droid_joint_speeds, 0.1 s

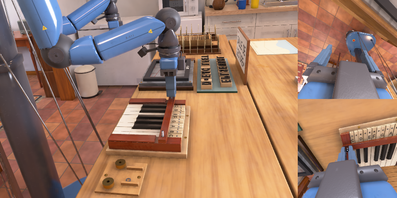R joints 1 1 104 0 -105 20, 442 -220 957, 0 0 -100, -36 -93 0, 11. L joints 21 -17 131 0 -114 -21, 300 300 1010, 0 0 -100, 0 -100 0, 94. Torso joints 830. Base. Camera 267 -950 1294, 12 89 -43, 98 -17 -9

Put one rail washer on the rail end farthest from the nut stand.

[0.00, -0.01, -0.12, 0.00, 0.13, 0.00, 0.90, 0.00, 0.00, 0.00, 0.00, 0.00, 0.00, 0.00, 0.000, 0.000, 0.000, 0.00]
